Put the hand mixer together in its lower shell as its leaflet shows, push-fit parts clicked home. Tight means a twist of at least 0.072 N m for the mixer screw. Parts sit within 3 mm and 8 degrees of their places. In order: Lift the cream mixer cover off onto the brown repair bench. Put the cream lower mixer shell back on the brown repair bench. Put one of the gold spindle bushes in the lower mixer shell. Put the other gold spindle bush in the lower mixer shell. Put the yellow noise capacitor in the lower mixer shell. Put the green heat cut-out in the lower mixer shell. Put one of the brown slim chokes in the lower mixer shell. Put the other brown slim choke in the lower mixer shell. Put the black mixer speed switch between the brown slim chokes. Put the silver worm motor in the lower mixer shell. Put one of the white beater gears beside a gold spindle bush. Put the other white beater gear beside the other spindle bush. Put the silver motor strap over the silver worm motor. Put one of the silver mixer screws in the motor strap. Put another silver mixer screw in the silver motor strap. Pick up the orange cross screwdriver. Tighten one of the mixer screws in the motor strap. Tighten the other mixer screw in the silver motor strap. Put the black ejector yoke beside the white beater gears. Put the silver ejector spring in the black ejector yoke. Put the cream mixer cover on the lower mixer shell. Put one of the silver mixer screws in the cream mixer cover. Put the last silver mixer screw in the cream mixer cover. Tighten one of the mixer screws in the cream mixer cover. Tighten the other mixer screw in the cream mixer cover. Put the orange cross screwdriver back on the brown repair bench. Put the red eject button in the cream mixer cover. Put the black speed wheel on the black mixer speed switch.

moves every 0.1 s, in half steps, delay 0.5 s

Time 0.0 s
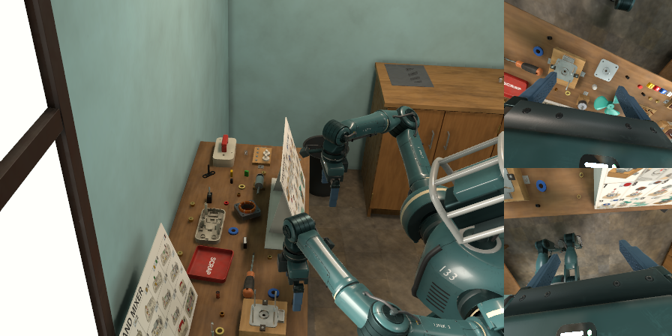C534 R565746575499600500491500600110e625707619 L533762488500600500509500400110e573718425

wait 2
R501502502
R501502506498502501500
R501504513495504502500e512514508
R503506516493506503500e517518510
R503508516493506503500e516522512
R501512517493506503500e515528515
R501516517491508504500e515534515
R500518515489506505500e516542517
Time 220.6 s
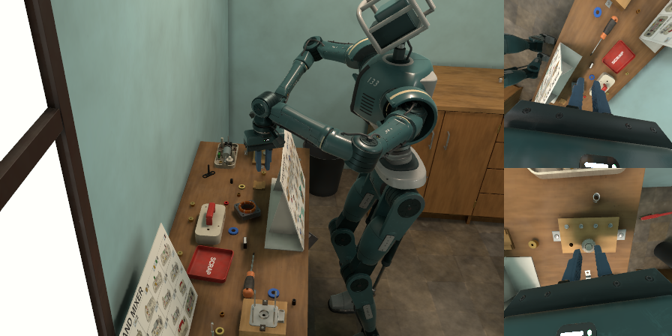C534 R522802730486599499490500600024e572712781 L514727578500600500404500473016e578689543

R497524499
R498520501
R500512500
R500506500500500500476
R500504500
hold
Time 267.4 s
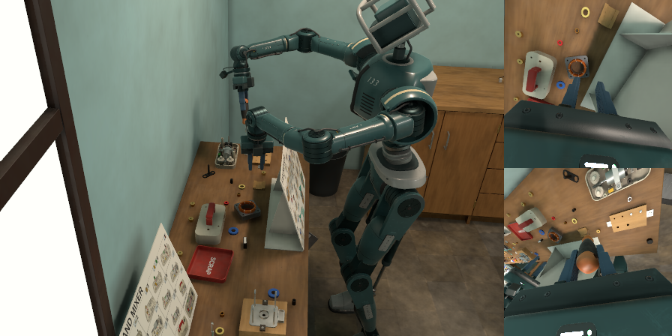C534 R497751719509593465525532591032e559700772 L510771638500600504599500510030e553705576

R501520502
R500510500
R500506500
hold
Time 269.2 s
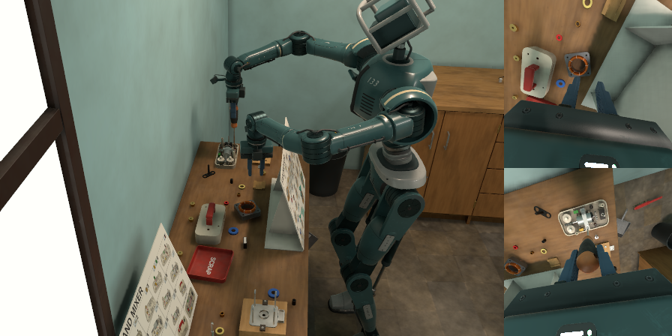C534 R488764730500600499511500599032e553700765 L509775638500600501599500510030e553706578

R500508496500590500500
R498508496498592501500
R499508498498590501500
R499508498498590501500
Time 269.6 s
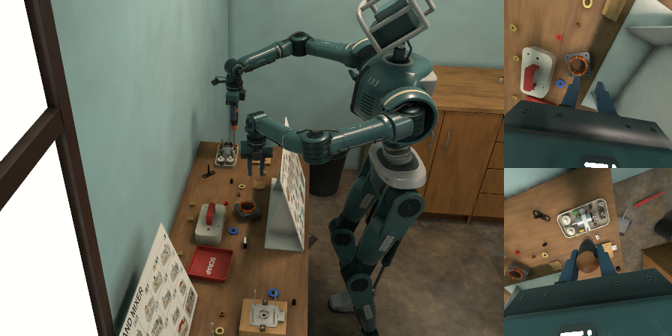C534 R488767730500600500524500597032e553701765 L509775638500600501599500510030e553706578

R499508498499590503500
R497508499499592503500
R497508499498592501500
R496508500499590503500
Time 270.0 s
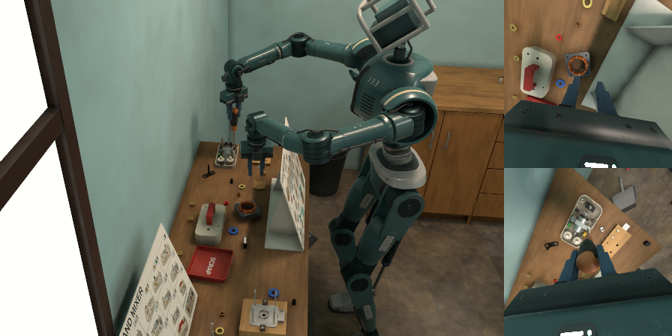C534 R487767730500600501580500560032e553701764 L510775638500600501599500510030e553706578

R497508499499590503500
R496508502497592503500
R496508502497590503500
R496508502499590503500
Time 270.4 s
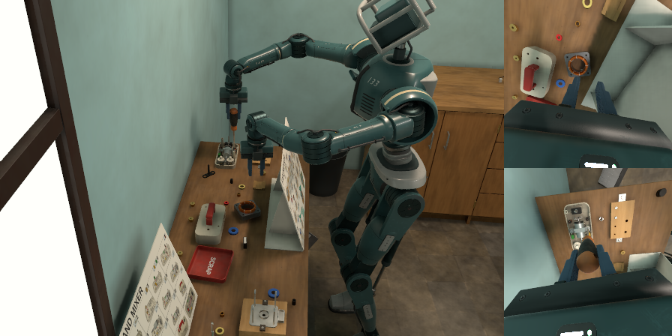C534 R487767729500600501600500494032e552702764 L510775638500600501599500510030e553706578

R498508501500592504500
R498508501500592504500
R497508503499590503500
R497508503499590503500
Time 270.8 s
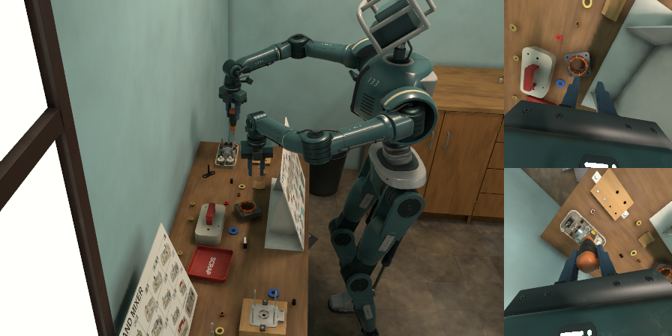C534 R486767730501600501572500431032e552703763 L510775638500600501599500510030e553706578

R499508503500592504500
R499506503500592504500
R499508503499590503500
R499508503499590503500
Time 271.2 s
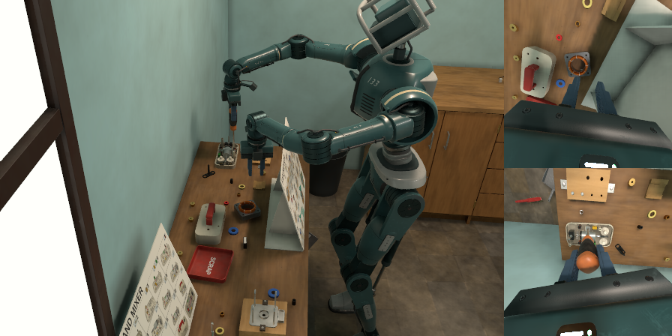C534 R486767730501600501511501401032e552703763 L510775638500600501599500510030e553706578

R501508502502592504500
R502508504502592504500
R502508504499590503500
R502508504499590503500
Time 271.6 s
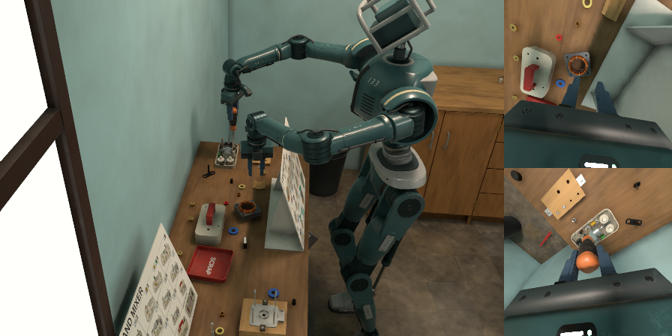C534 R486767731501600500444501417032e552704764 L510775638500600501599500510030e553706578

R503508501501592502500
R503508501501592502500
R503508501501590502500
R503508501501566502500 L500500500
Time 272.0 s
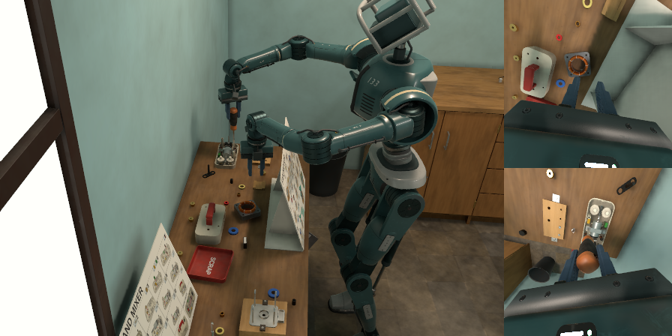C534 R487767731500600500404500472032e553704764 L510775637500600501599500510030e553706578

R501508502500530500500
hold
hold
R501506502
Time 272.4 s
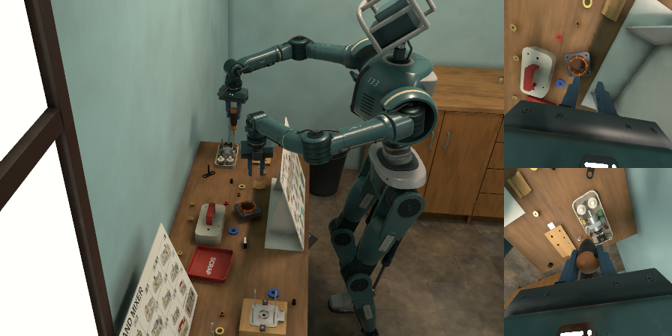C534 R487767731500600500409500541032e553705765 L510775638500600501599500510030e553706578

R501500502
R501494502500490500500
R500492500500450500500
R498494501499406498500
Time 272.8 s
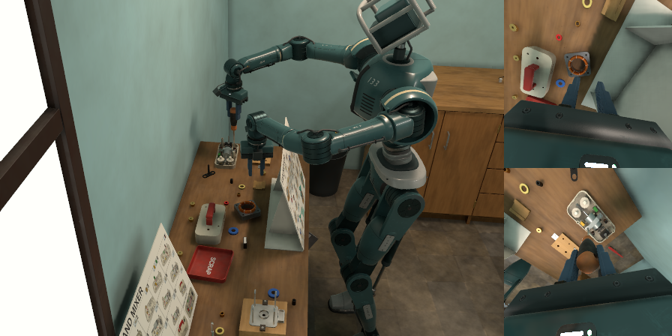C534 R487767731500600500420500560032e554705765 L510774637500600501599500510030e553706577

R498498501501386497500
R496500500499384498500
R497498499499384498500
R497498499500384500500
R497500499500384500500
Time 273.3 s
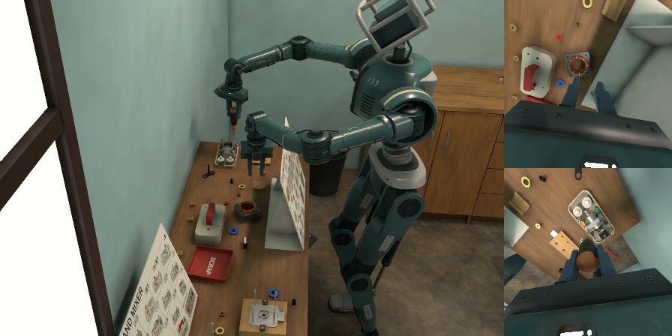C534 R487766731500600500411500546032e554705765 L510775638500600501599500510030e553706577

R499500498499384498500
R499500498499384498500e497490499
R499500498499384498500
R501498497499384498500
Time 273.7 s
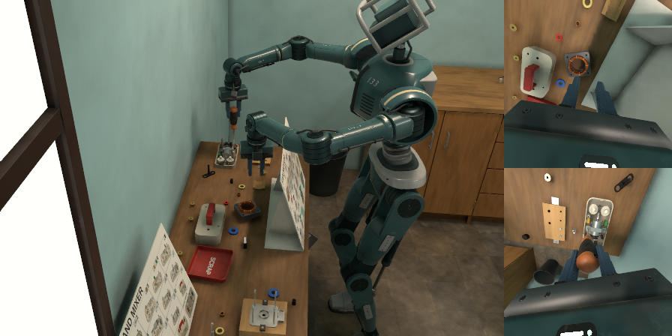C534 R487766731500600500408500460032e553705765 L510775638500600501599500510030e553706577

R501500497499384498500
R501500497499384498500
R501500497499382498500
R504500498499382498500
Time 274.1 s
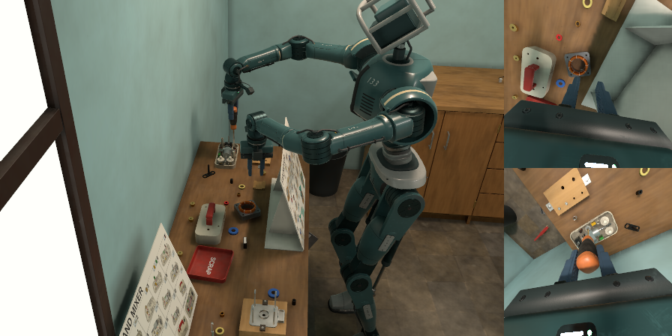C534 R486766731500600500473500404032e553704764 L510775638500600501599500510030e553706577

R504500500501384497500
R503500501501386497500
R502498499499384498500
R502498499499384498500
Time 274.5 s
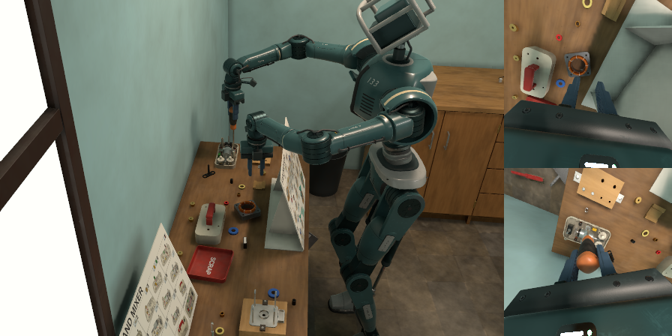C534 R486766730500600500558500419032e553704764 L510775638500600501599500510030e553706577

R503500501499384498500
R501500502499382498500
R501500502499392498500
R501500502501434497500e503492501
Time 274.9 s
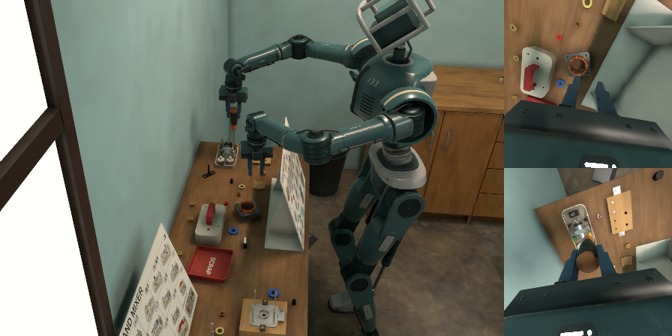C534 R487766730500600500600500494032e553704764 L510775638500600501599500510030e553706577

R502500499502478499500
R499498498500496500500
hold
hold
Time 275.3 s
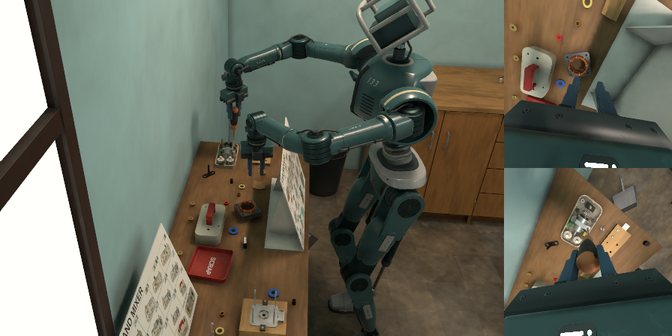C534 R487766730500600500566500575032e554704765 L510775638500600501599500510030e553706577

R500508500
R500514500500508500500
R500512500501548502500
R499508498501592502500
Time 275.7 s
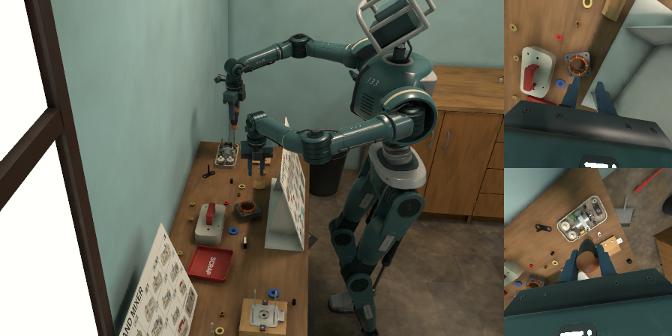C534 R488766730500600500542500591032e553703765 L510775637500600501599500510030e553706577

R497508499501612502500
R497508499501618502500
R498508501499618503500
R498508501499618503500
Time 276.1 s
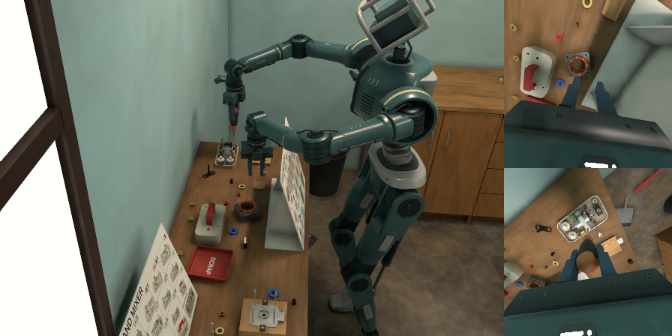C534 R488767730500600500544500590032e553703765 L510775637500600501599500510030e553706577

R496508502499616503500e500500500
R498508501501616502500e503498501
R499508503501618502500e500502500
R499508503499618503500
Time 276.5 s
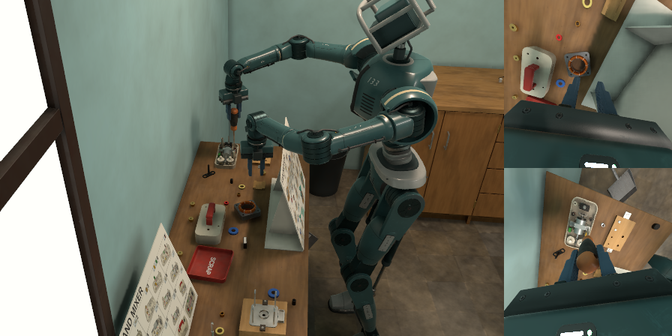C534 R487767730500600501594500533032e553704764 L510775637500600501599500510030e553706577

R499508503499616503500
R499508503501616502500
R499508503501618502500
R500508504501618502500
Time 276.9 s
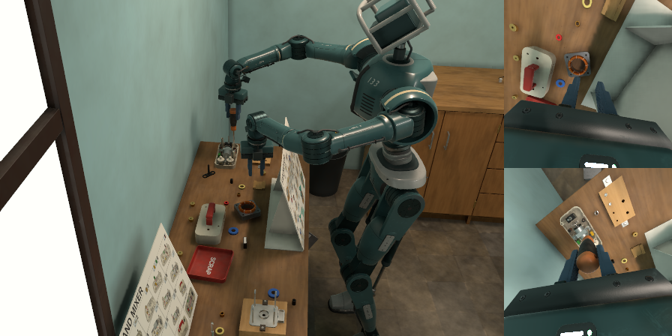C534 R487767730500600500585500448032e553704764 L510775637500600501599500510030e553706577

R502508504499618503500
R502508504501618502500
R501508502501616502500
R503508501501616502500e501500502
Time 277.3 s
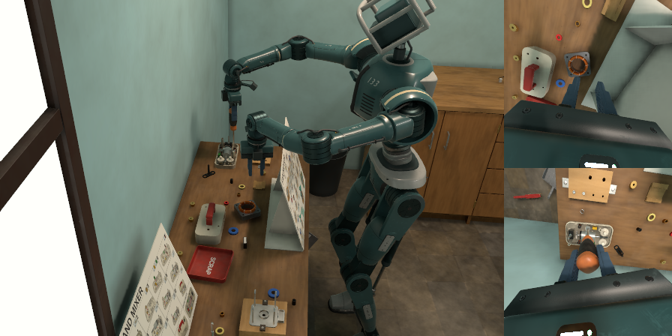C534 R486767730500600500513500401032e553704764 L510774638500600501599500510030e553706577

R503508503501618502500e504498505
R503508503499618503500e505502507
R503508501501618502500e503504503
R502508499501610502500
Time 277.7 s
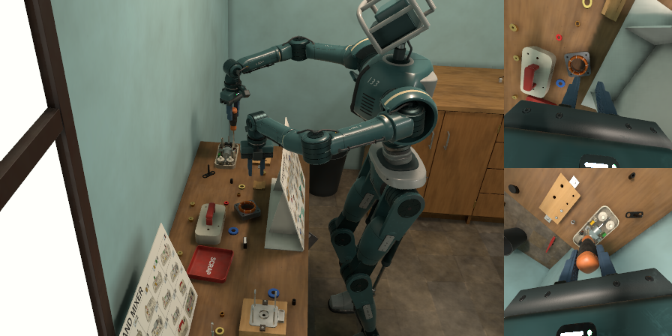C534 R486767731500600500431500428032e553705764 L510774638500600501599500510030e553706577

R502500499501568502500
R501494502500516500500
R499492503499454498500
R498494501499408498500
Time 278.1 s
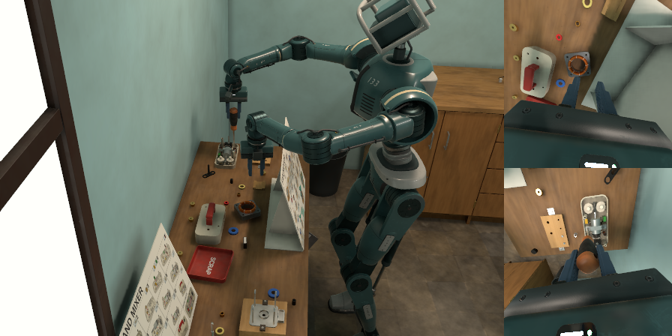C534 R487767731500600500400500507032e553705765 L510775637500600501599500510030e553706577

R497498499499390498500
R496500500499386498500
R497500499499384498500
R497498499500384500500
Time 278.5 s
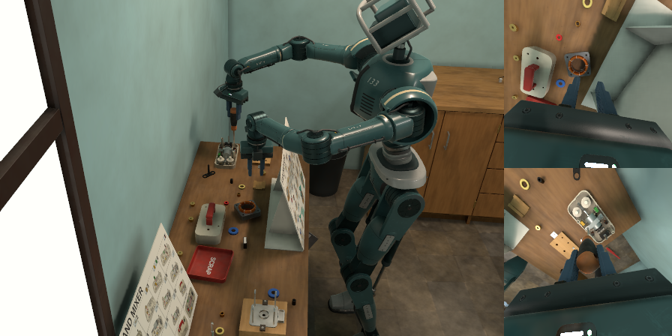C534 R487767731500600500416500554032e554705765 L509775638500600501599500510030e553706577

R497498499500384500500
R499500498499384498500
R499500498499386498500
R499500498499386498500
